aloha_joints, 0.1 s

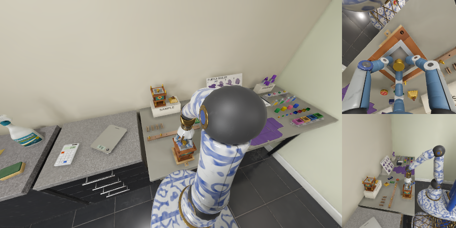R joints -11 4 -21 135 3 42 -32, 353 -49 153, -1 0 -100, 94 34 -1, 32, tips 0 -24 147, 21 12 146, -21 12 146. Torso joints 582. Base. Camera 18 129 759, 69 -19 -70, -27 -96 0
[-0.194, 0.078, -0.373, 2.355, 0.045, 0.728, -0.563, 0.23, 0.000, -0.024, 0.147, 0.021, 0.012, 0.146, -0.021, 0.012, 0.146, 0.582, 0.000, 0.000, 0.000]

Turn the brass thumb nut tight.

[-0.155, 0.077, -0.334, 2.355, 0.044, 0.728, -1.058, 0.23, 0.000, -0.024, 0.147, 0.021, 0.012, 0.146, -0.021, 0.012, 0.146, 0.582, 0.000, 0.000, 0.000]
